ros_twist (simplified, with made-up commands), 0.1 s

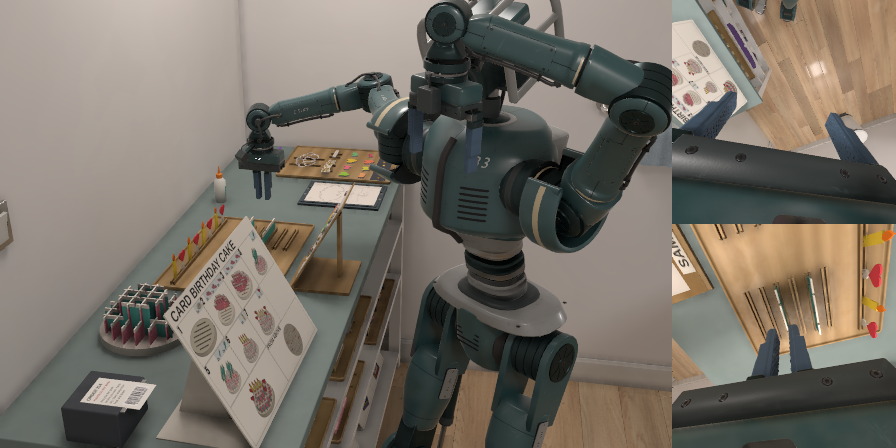R 104 -690 144, -1 0 -100, 58 -81 -1, 13. L 314 161 541, 0 0 -100, 0 100 0, 110. Base. Camera 1218 1054 1001, -56 -72 -42, -79 62 -1

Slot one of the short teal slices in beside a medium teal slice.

right_twist: {linear: {x: -0.026, y: -0.006, z: -0.116}, angular: {x: 0.00, y: 0.00, z: 0.00}}
right_gripper: {position: 0.013}
left_twist: {linear: {x: 0.000, y: 0.000, z: 0.000}, angular: {x: 0.00, y: 0.00, z: 0.00}}
left_gripper: {position: 0.110}
cmd_vel: {linear: {x: 0.000, y: 0.000}, angular: {z: 0.00}}
